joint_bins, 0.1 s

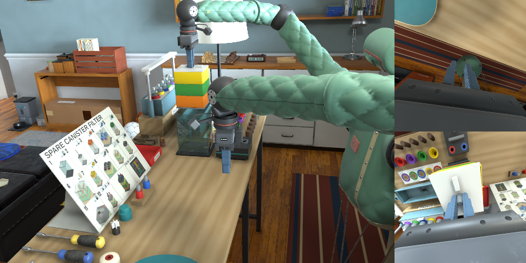R joints -25 129 44 97 -54 96 -130, 695 -416 387, 0 0 -100, 31 95 0, 13. L joints 140 44 -124 117 -58 79 47, 638 182 231, 0 0 -100, -21 -98 0, 21. Torso joints 594. Base. Camera 755 1066 717, -4 -92 -39, -100 7 -5

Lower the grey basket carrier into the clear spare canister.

127 127 127 130 127 126 128 0 128 128 128 128 128 128 128 48 128 128 128 128
